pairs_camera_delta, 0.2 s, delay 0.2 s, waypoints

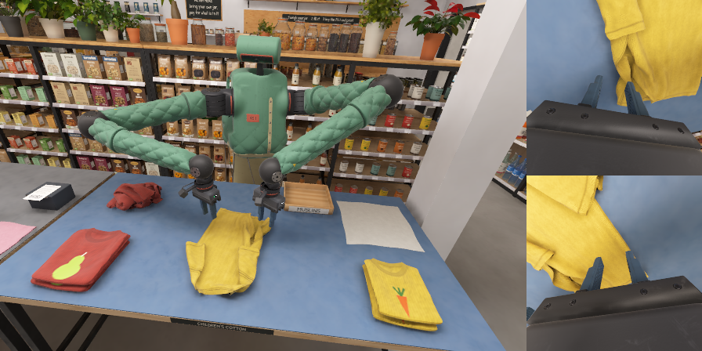R -213 150 984, 3 87 49, -79 -28 55, 41. L 11 167 924, -9 87 48, -77 -36 52, 41. Base. Camera 711, 5 -87 -49

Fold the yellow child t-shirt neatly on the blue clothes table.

R: position x=+21 y=-17 z=+74 rotation rx=+0.0 ry=-13.6 rz=-4.5 | L: position x=+9 y=-19 z=+68 rotation rx=+1.3 ry=-11.4 rz=-7.9 | base forward=+0 left=+0 turn_left=+0.0
